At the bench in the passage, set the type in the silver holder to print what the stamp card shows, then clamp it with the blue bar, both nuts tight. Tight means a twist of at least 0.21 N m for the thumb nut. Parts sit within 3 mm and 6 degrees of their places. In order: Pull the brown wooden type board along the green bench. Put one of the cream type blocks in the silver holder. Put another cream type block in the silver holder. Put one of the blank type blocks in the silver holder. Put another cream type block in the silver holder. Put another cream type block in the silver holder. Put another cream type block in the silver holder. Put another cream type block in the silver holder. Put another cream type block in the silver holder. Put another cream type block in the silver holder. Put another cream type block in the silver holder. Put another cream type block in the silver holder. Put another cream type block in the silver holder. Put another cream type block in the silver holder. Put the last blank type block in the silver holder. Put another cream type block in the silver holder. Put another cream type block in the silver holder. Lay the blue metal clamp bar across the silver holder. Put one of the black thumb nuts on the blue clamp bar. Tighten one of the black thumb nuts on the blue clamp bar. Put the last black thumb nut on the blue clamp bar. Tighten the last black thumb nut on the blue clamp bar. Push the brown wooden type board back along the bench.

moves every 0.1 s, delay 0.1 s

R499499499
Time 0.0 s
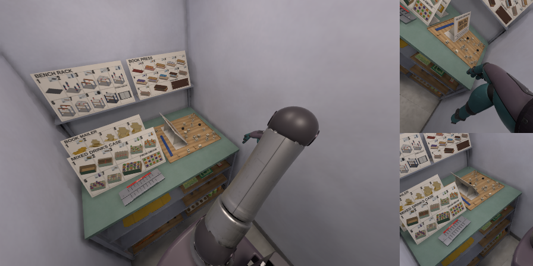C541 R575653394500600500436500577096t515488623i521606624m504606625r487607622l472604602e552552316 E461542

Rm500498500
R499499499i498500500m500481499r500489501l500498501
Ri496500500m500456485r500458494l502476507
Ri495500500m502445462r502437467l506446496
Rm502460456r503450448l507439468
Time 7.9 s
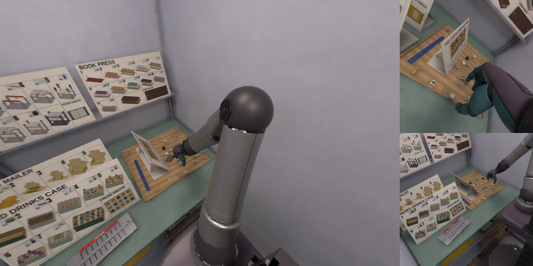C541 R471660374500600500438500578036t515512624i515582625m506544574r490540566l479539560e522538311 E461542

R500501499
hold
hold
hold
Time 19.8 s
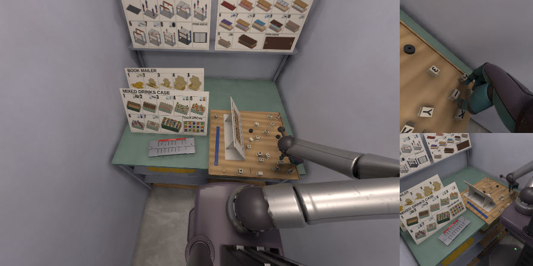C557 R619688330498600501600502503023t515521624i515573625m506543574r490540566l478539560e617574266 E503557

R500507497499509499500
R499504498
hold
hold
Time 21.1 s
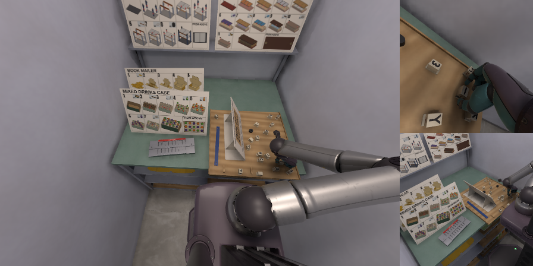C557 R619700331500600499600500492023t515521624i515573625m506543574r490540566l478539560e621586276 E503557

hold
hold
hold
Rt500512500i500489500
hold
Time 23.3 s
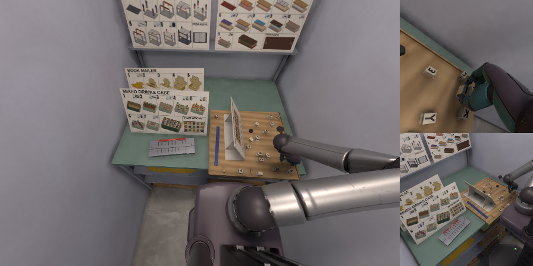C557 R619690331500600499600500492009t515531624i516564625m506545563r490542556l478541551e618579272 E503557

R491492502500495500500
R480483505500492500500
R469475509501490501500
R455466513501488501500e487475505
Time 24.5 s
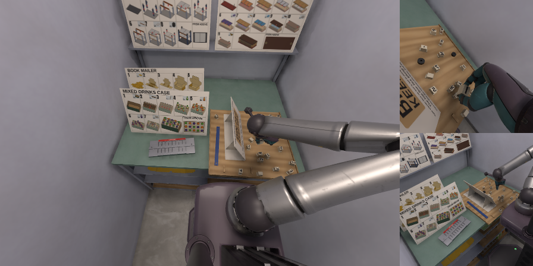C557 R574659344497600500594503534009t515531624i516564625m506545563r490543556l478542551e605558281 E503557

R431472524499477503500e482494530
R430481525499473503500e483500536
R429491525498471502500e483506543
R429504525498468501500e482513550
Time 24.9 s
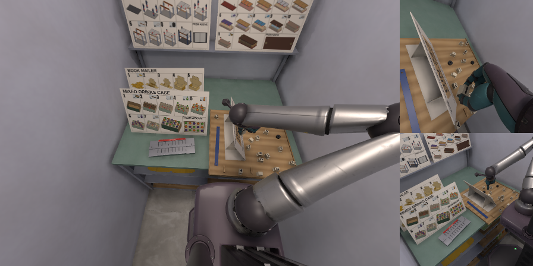C557 R550650353496600497580505560009t515531624i516564625m506545563r490543556l478542551e598555291 E503557

R429515523498467501500e480519554
R431526520498468501500e477525557
R433533517498471501500e473529558
R434537513499474501500e467532557
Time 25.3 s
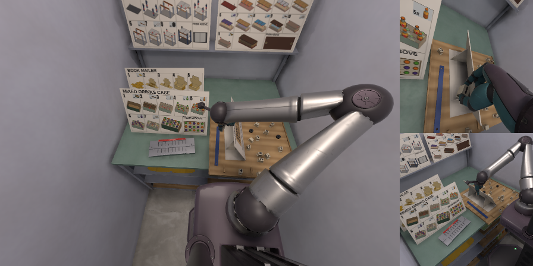C557 R525655360497600492551509585009t515531624i516564625m506545563r490543556l478542551e590561309 E503557

R434539510499476500500e462534555
R434540507499479500500e456535551
R433541505499481500500e451536547
R433540504499483500500e448537541
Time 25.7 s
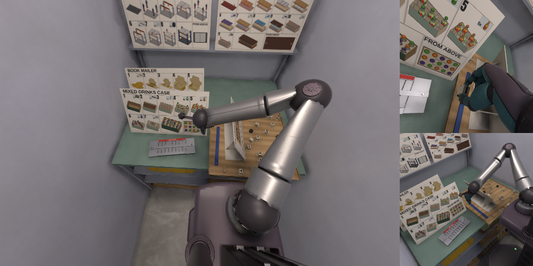C557 R502669364500599489525511596009t515531624i516564625m506545563r490543556l478542551e578572329 E503557

R435539502499484500500e447537535
R440536501500486500500e449534528
R447532501500487500500e454529521
R456526501500489500500e462525515
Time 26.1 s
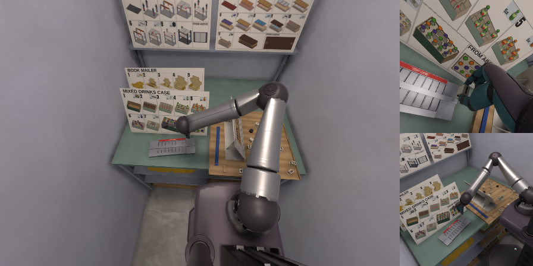C557 R479682364503599488506512599009t515531624i516564625m506545563r490543556l478542551e559584342 E503557

R465520500500491500500e470520510
R477513499500493500500e480514506
R487508499500494500500e489508503
R494503499e497506502
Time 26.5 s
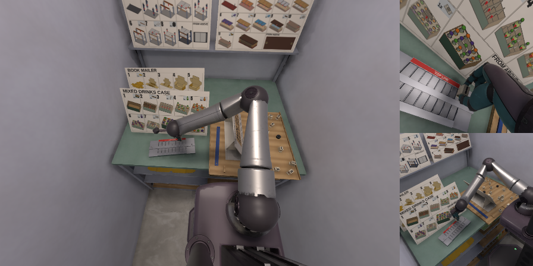C557 R468689365505599488495513599009t515531624i516564625m506545563r490543556l478542551e548592346 E503557

R499501499e500504501
Re499500500
hold
hold
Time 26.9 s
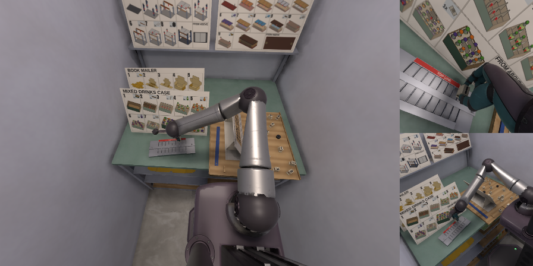C557 R467690365505599488493513599009t515531624i516564625m506545563r490543556l478542551e546593346 E503557

R502506498
R504513497499500501500
R504517497
R503515498
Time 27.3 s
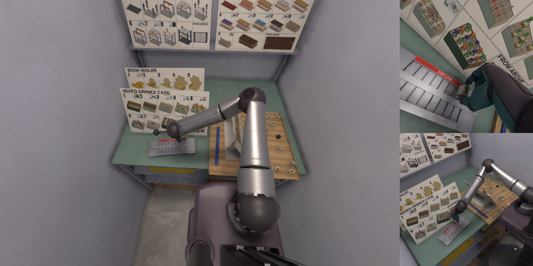C557 R467693364505599487493513599009t515531624i516564625m506545563r490543556l478542551e546594346 E503557

R501511499
R501508499
R501505499t503517494e499506501
R501504499e499506501
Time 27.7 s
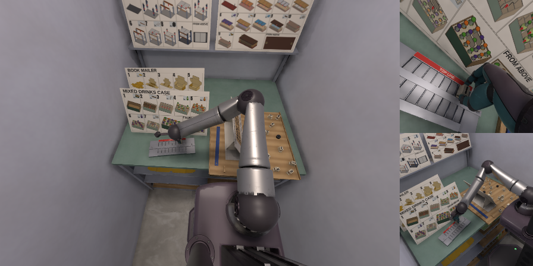C557 R467697364504599487493514599009t515531624i516564625m506545563r490543556l478542551e546596347 E503557

R501503501e500506501
R501501502501500500500
R501501500503500500500
R501501498506500501500
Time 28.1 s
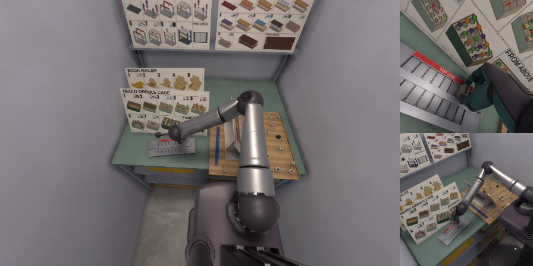C557 R467698365505599487493513599009t516530624i516564625m506545563r490543556l478542551e546598347 E503557

R501502497509500501500
R501502496510500501500
R501502496509500501500
hold
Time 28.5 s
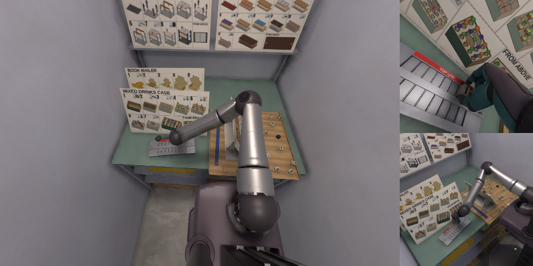C557 R467699364504600497493503600009t515530624i516563625m506545563r490543556l478542551e544598348 E503557

R501501497
R501500498501500500500
hold
hold
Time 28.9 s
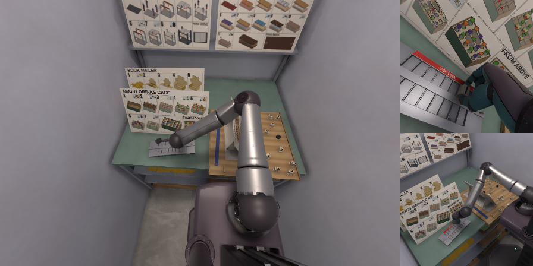C557 R467700364503600501493500600009t515530624i516564625m506545563r490543556l478542551e543599348 E503557

hold
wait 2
R502499499
hold
hold
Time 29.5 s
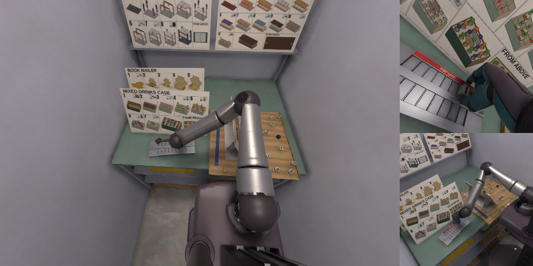C557 R468700364503600501493500600009t515530624i516564625m506545563r490543556l478542551e543599348 E503557

hold
Rt501513496i501488496
Rt500505499i500496499
Rt500499500i500501500
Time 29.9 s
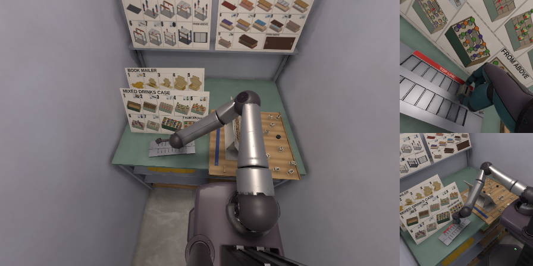C557 R468700364503600501493500600009t515530624i515564625m506545563r490543556l478542551e544599348 E503557

Rt500497500i500503500
hold
Ri500501500
Rt500499500m500499502r500499502l500499501
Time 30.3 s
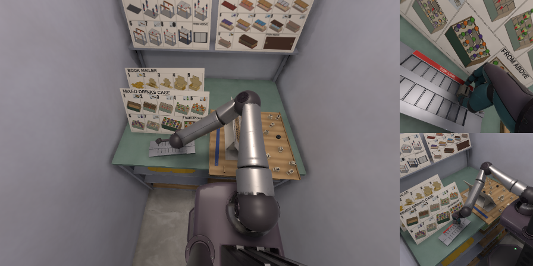C557 R468700364503600501493500600014t515527624i515567625m506545563r490543556l478542551e544599348 E503557

R501494499t500499500m500499506r500499504l500499504
R501486499t500493500i500506500r500498507l500499503
R502471499500502500500m500500505l501499505e506482496
R506458499500505500500r500500504l501500503e512475494
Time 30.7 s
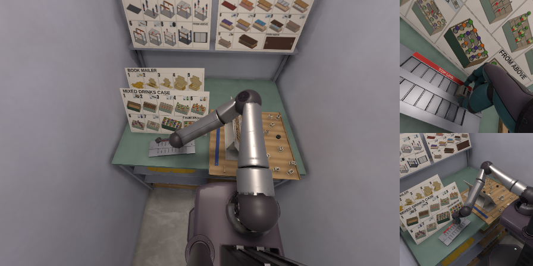C557 R468697364503600501493500600018t515524624i515570625m507543568r490541561l478540554e544597347 E503557

R517445500500511500500m500500505r500500502l500501503e519466490
R530439502500516500500r500500502l500500502e527459485
R545440503500522501500r500500502e534458480
R555445503500525501500e540461477
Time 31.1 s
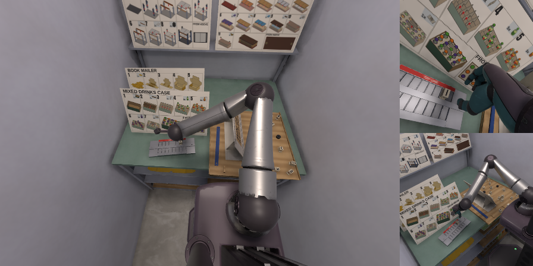C557 R474679364503600500507499600023t515520624i515573625m507543573r490540564l478540558e550587344 E503557

R564452503500527501500l501500501e543465473
R568458504500528501500r500500501e544469471
R572464505500530500500l501499501e544474469
R573467505500531500500
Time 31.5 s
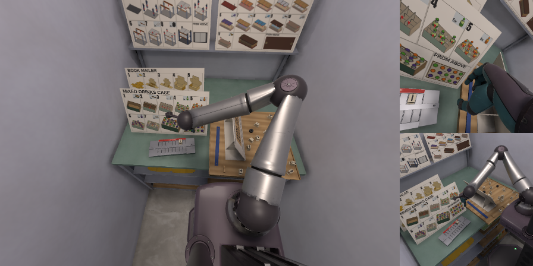C557 R496662366501600500538499592023t515520624i515573625m507543574r490541566l479540559e565573335 E503557

R575471506500531500500
R575474506500532501500
R576478507500533501500e534486466
R576483507500534500500e530491470
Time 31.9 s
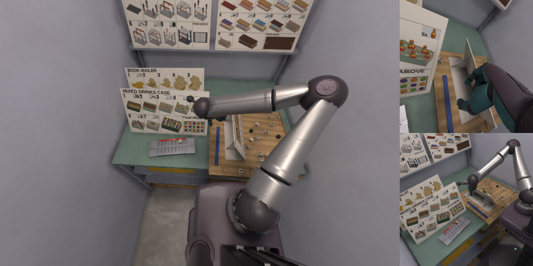C557 R521652369500600500570500571023t515520624i515573625m507543574r490540566l479539559e579565323 E503557

R577490509500534499500e526496475
R577498509500534499500e522500480
R576508510500533499500e521507487
R575518511500532499500e520514493
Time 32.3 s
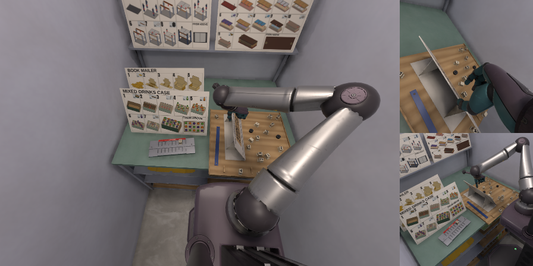C557 R548649373500600500593500537023t515520624i515573625m507543574r490540566l479539559e589563313 E503557

R572528511500529499500e519521499
R569535511500527500500
R566541511501525500500
R564544511501523499500
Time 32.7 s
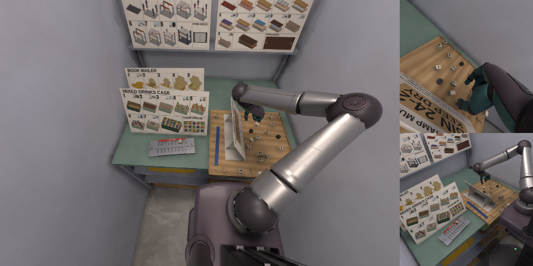C557 R573659377500600499600500502023t515520624i515573625m507543574r490540566l479539559e596569312 E503557

R562547511501521499500
R559548510500520499500e513540510
R553546509500519500500
R547542508500517500500
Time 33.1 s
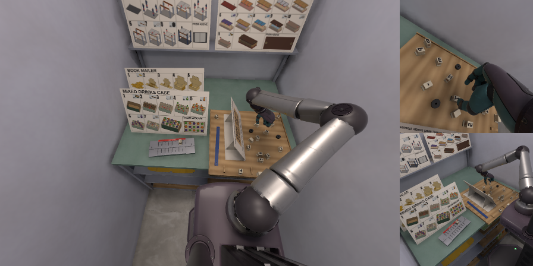C557 R595676381500600500597500476023t515520624i515573625m507543574r490540566l479539559e601581315 E503557

R538534507501515500500
R530528505501512500500
R520519503501510499500
R512512501500507499500
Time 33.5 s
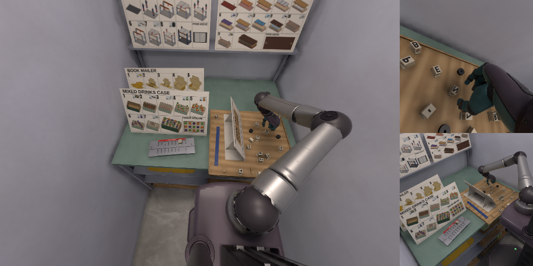C557 R608688384499600500591501459023t515520624i515573625m507543574r490540566l479539559e602593318 E503557

hold
R501501500500502500500
hold
hold
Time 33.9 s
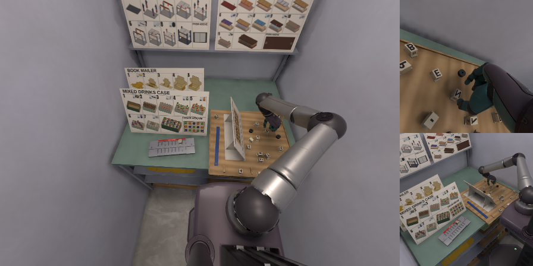C557 R610690384500600500589500454023t515520624i515573625m507543574r490540566l479539559e602596319 E503557

hold
hold
hold
R499499499
R498499499
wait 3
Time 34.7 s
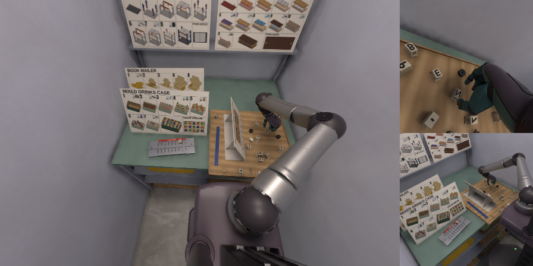C557 R610690385500600500589500454023t515520624i515573625m507543574r490540566l479539559e602596319 E503557

R500507499500499500500
R500515499500497500500
R500522499
R500522499
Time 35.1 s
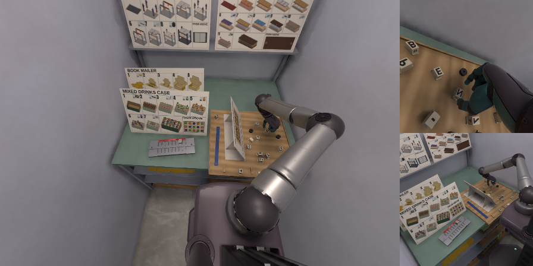C557 R610693385500600500590500456023t515520624i515573625m507543574r490540566l479539559e602597320 E503557

R499518499
R499512498
R499507498
R500503499
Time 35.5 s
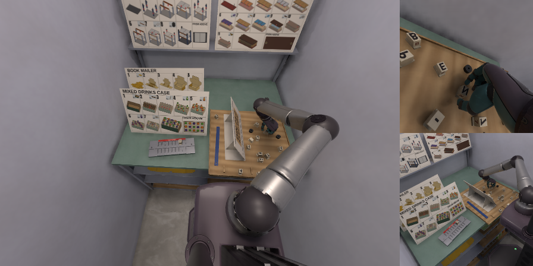C557 R610700384500600499590500457023t515520624i515573625m507543574r490540566l479539559e602601321 E503557

hold
hold
hold
Rt500511500i500489500
hold
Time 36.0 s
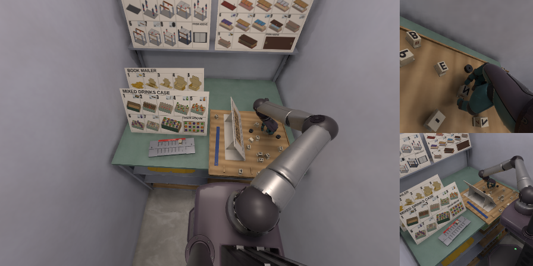C557 R610700385500600500590500457023t515521624i515573625m507543574r490540566l479539559e602602321 E503557

Rt500510500i500490500
Rt500499501i500497500
Rt500503499i501493498r500500499
Rt501511497i502487496m500500497r500500497l500500498
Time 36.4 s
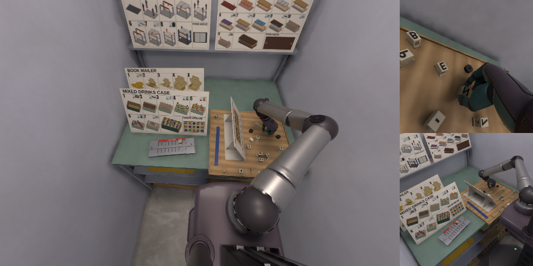C557 R610700385500600500590500457012t515528625i515564626m507543574r490540566l479539559e602602321 E503557

Rt502518494i503483494
Rm500500497r500500497l501500497
R500497499t502519494i503482494m500500497r500500497
R500493499m500500497l501501497
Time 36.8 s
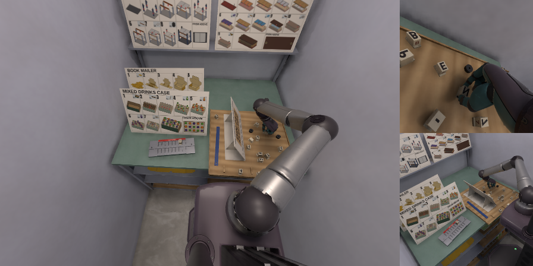C557 R610700385500600500590500457009t515529624i516563625m507544571r490540563l479539557e602602321 E503557

R500487499m500500497r500500497
R499480499m500500497l500500498
R499476499m500500497r500501497l500500498
R499476499e502487494
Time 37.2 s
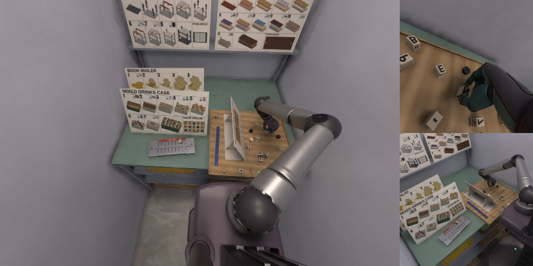C557 R610696385500600500590500457009t515529624i515563625m507544567r490540560l479540554e602600320 E503557

R500481499m500500497r500501497l500501498e502491495
R499489499e502496496
hold
Rm500501499r500501499l500501499
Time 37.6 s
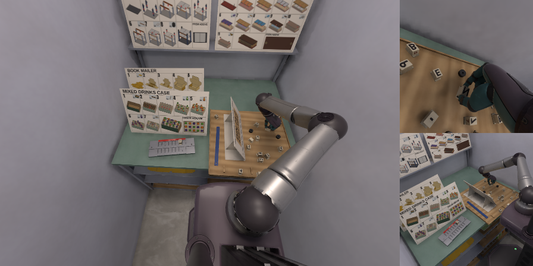C557 R610690385500600500590500457009t515529624i515563625m507544564r490541557l479541552e602596319 E503557

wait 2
R497495499500497500500
R493490499500493500500
R483480498501488501500
R471472497501485502500
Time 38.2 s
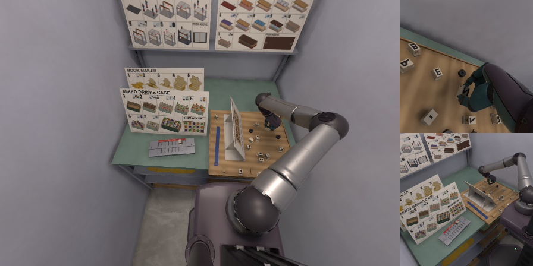C557 R609689385500600500591500460010t515529624i515563625m507545563r490542556l478541551e603595318 E503557

R457463497502481503500
R446458497502477503500
R440456496501475503500e493466489
R437456496500475504500e491470491
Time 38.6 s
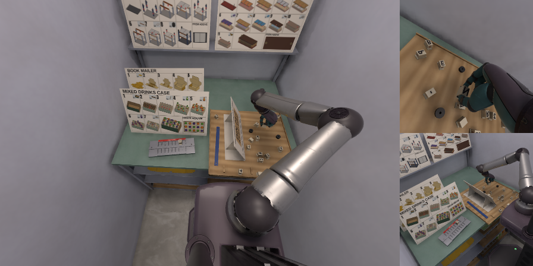C557 R596677384497600501598503480010t515529624i515563625m507545563r490542556l478541551e602584314 E503557

R435457496500475504500e490473493
R434458497500475505500
R433460496500473504500
R433462496499472504500
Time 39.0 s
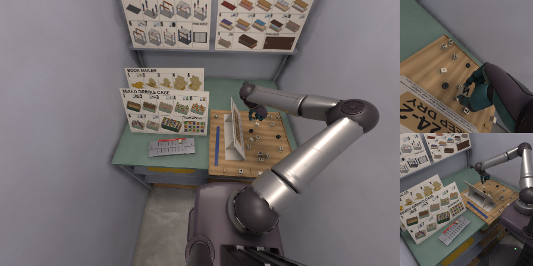C557 R574662383492600500599508511010t515529624i515563625m507545563r490542556l478541551e599573312 E503557

R431466495499470504500e487485502
R430469495499469503500e487490505
R429477494499467503500
R428485494499466502500
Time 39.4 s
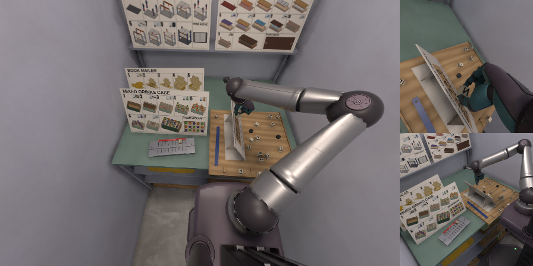C557 R550650381489599496589512545010t515529624i515563625m507545563r490542556l478541551e594567312 E503557

R427498492498466501500
R426508490498467501500e478509528
R427519487498470501500e475515533
R429526486498473501500e470519535
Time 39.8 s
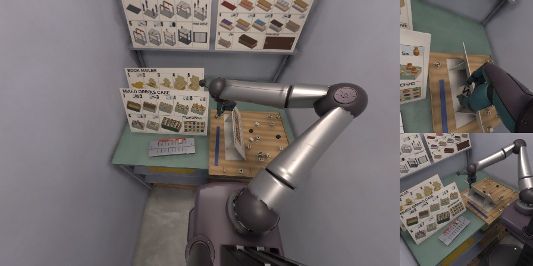C557 R524647378491599489563514576010t515529624i515563625m507545563r490542556l478541551e587567319 E503557

R430531485499476500500e464521537
R431534484499478500500e459524537
R432536484498481500500e455526536
R435538484498482500500e452528533
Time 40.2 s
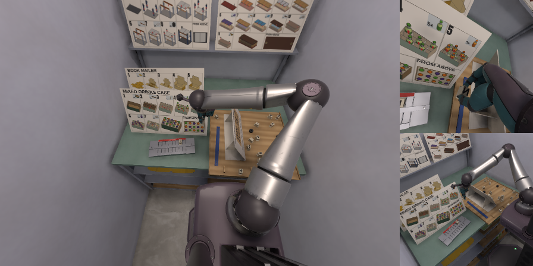C557 R499658373495599485537516592010t515529624i515563625m507545563r490542556l478541551e575574331 E503557

R437540485498483500500e451529529
R439541485498483500500e451530525
R446541486499484500500e454532521
R454539488499485500500
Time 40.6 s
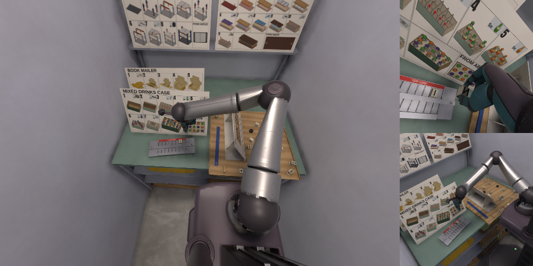C557 R477672368500598481516519597010t515529624i515563625m507545563r490542556l478541551e558584342 E503557

R467536490499487500500
R477531493500488500500
R487523496500491500500
R494515497500494500500
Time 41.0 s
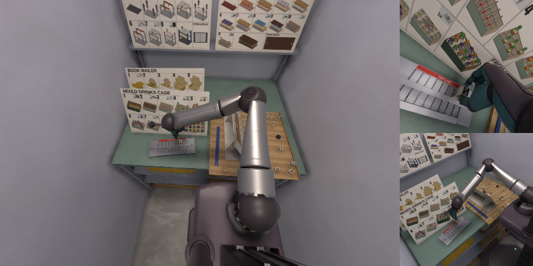C557 R463685364504598480500520598010t515529624i515563625m507545563r490542556l478541551e546593346 E503557

R499507499
hold
R501500499
hold
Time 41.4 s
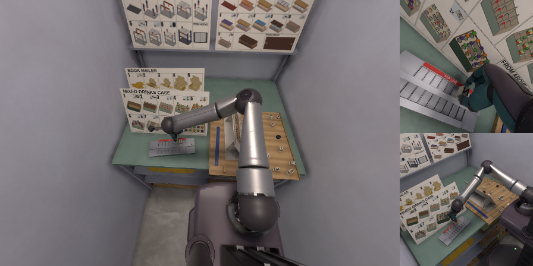C557 R461690364505598480495521598010t515529624i515563625m507545563r490542556l478541551e544596347 E503557

hold
hold
hold
R502499499
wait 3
R501506499501500501500
R501512499502500501500
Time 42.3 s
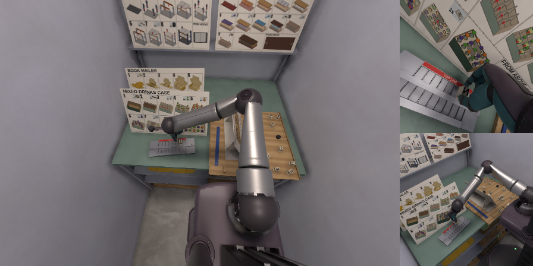C557 R462690364505598480495521598010t515529624i515563625m507545563r490542556l478541551e544596347 E503557

R501516499
R501514499e498512502
R501511499
R501508499
